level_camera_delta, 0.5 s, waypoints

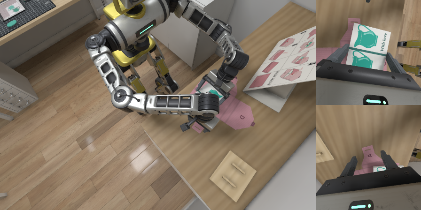R 119 656 180, 0 100 -1, -74 1 67, 70. L 178 673 314, -38 87 -30, -62 0 79, 107. Base. Camera 759, -7 92 38, 100 8 0

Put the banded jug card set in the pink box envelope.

R498500498500500500500 L498500498500500500495 B497500531
